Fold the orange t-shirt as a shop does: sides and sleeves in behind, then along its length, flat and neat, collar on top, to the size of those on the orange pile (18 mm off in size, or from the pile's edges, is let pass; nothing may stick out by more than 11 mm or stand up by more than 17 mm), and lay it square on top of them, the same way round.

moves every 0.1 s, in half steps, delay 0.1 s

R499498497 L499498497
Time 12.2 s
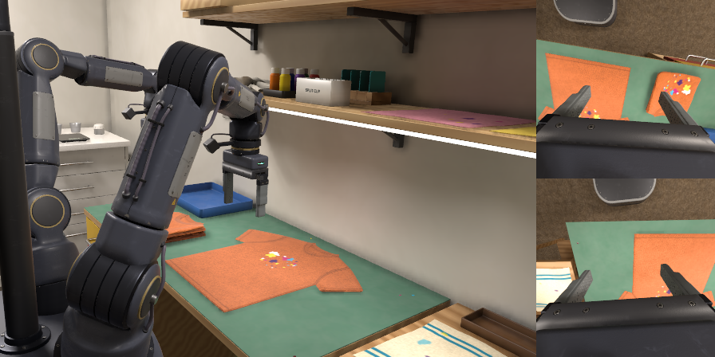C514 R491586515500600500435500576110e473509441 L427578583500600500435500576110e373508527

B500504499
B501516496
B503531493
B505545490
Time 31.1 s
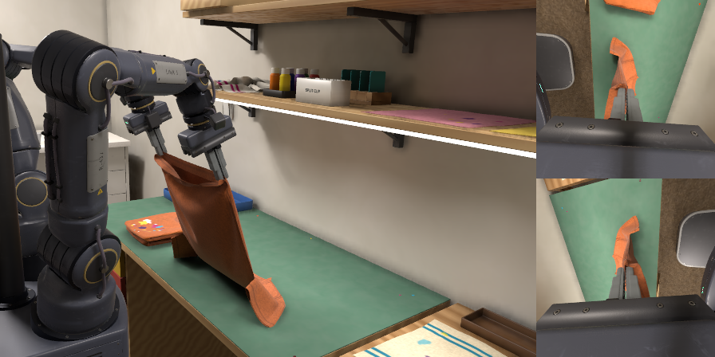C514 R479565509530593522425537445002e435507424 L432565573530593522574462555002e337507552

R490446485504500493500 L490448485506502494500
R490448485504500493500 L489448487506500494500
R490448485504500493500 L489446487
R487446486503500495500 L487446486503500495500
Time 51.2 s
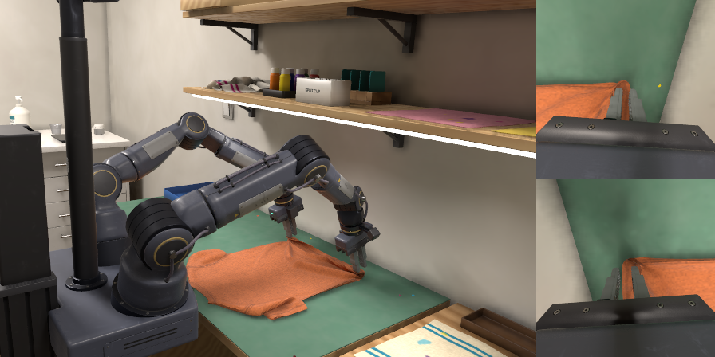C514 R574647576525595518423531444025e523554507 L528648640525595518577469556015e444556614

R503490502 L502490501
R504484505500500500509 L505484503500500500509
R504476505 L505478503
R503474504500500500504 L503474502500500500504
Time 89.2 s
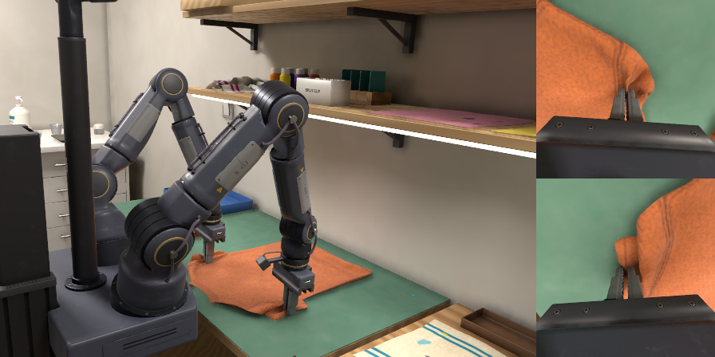C514 R520654521496600507445492583006e508524487 L462653592496600506441493580003e432523594

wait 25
R499500497 L498502499
R499498497500498500500 L498498499501500503500
R499492497500496500500 L499490497503500504500
R500486496498494499500 L499484497505500503500
R502486497498492499495 L497478496505500503500
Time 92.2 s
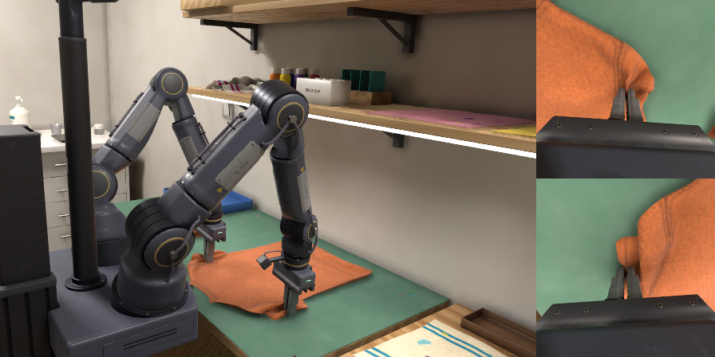C514 R521653520495600506444492582004e508524486 L462652592494600507441491580003e432523593

R502486497498490499500 L497474496507500504500
R504490497499486497500 L499472497508500507500
R504496497499484497500 L499472497509500508500
R504500497499482497500 L502472497513500510500
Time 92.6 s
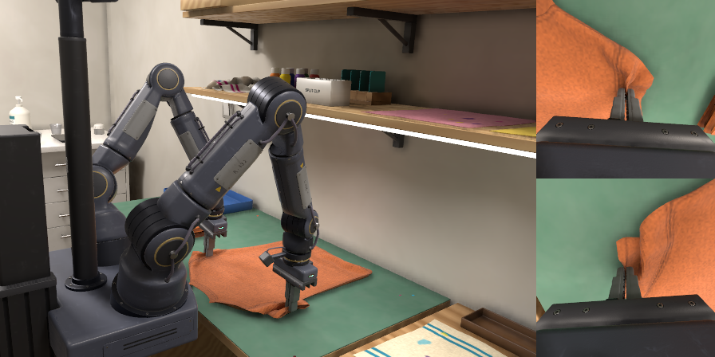C514 R522650520496600505435494576002e507523484 L462646591490599513442483580003e431519588

R505500496498480499500 L502472497515500511500
R507498495497478498500 L500472496515500511500
R507498495497478496500 L500470496515500511500
R506500497497478496500 L500470496515500511500
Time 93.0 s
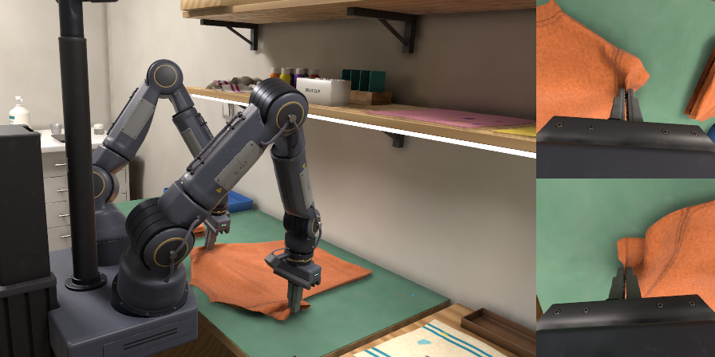C514 R523650519497600503424496565002e507523484 L462640591483596523443471577003e432517582

R507500495499480497500 L502470497515500511500
R509500496499480497500 L502470497514500512500
R512498495497480496500 L501468494514500512500
R510498494497480498500 L501470494515500511500
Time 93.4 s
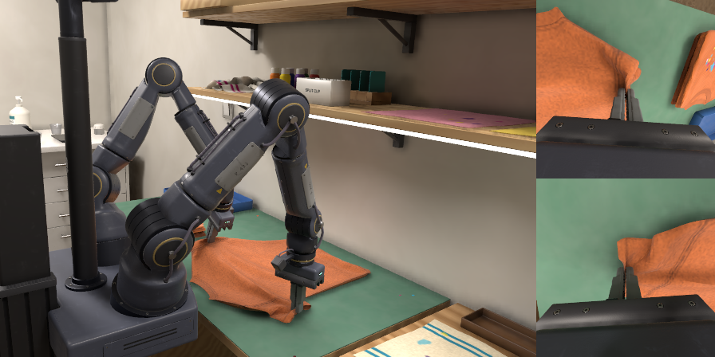C514 R525651518499600502416498555002e508523483 L463634590476592532446460574003e433516578

R509498496498482499500 L502474497514500508500
R506500497499488497500 L501480498510500506500
R504500497499492497500 L498486499506500506500
L498492499
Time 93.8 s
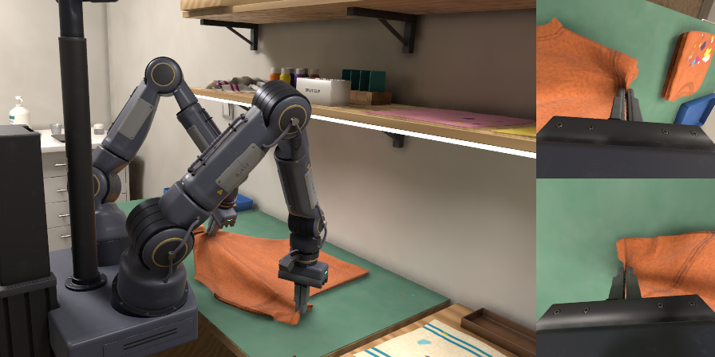C514 R527651517500600500410500544002e509524482 L464629589470587540449450570003e434515573

hold
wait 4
L496500500
hold
L497500501
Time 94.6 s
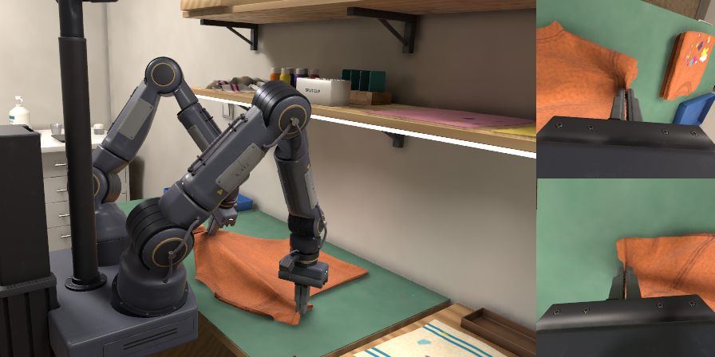C514 R528651517500600500410500544002e509524482 L464629589470587540449450570003e434515573

hold
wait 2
L497502501
L495506502503500502500
L494510503507500504500
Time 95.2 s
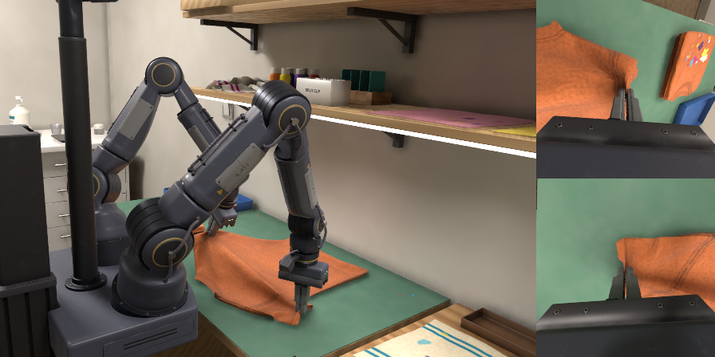C514 R527651517500600500410500544002e509524482 L464629589469586541449449570003e435516573

R498498499 L495514504509500505500
L496518503510500506500
L497520501512500507500
L498520499510500506500
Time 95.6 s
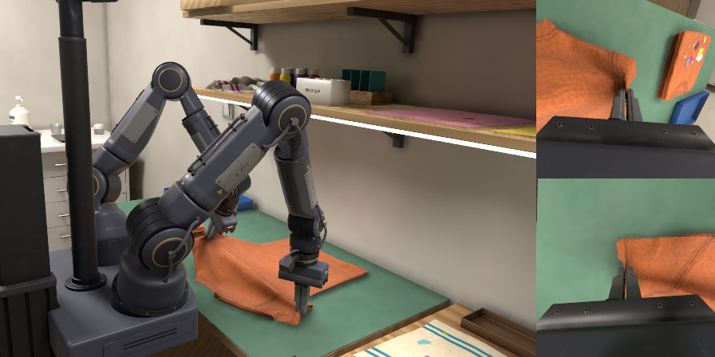C514 R527651517500600500410500544002e509524482 L463633590466582546451443566003e439518570

L499520497509500505500
L506522490507500504500
L513522482
L516520475501500503500
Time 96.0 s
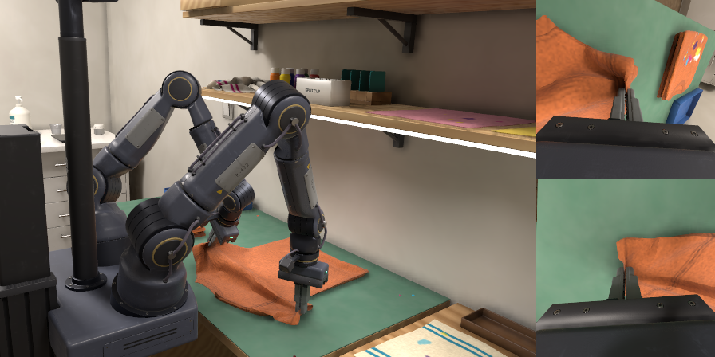C514 R528651517500600500410500544002e508524482 L465638588463578551453437563003e448524565

L517520473501500503500
L516520475500500500500
L514520476499500497500
L512518479496500495500
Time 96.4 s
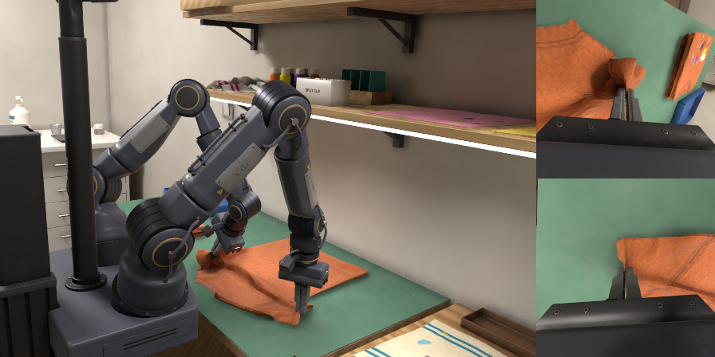C514 R528651517500600500410500544002e509524482 L469642582463578551454437562003e453528562

L513518482494500494500
L511516485493500496500
L508514486493500496500
L505510491
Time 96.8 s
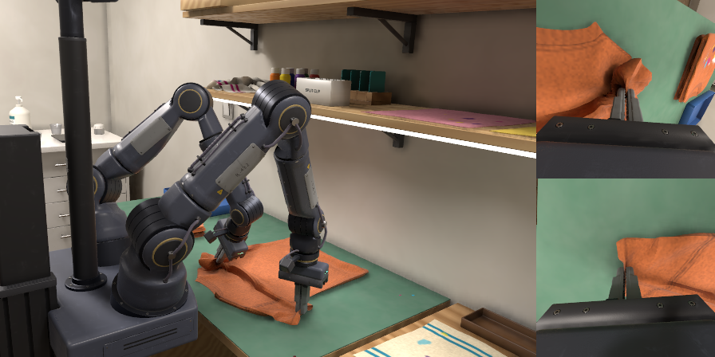C514 R528651517500600500410500544002e509524482 L471646579465581548452441565003e454530562

L503506495497500496500
L499504497
hold
hold
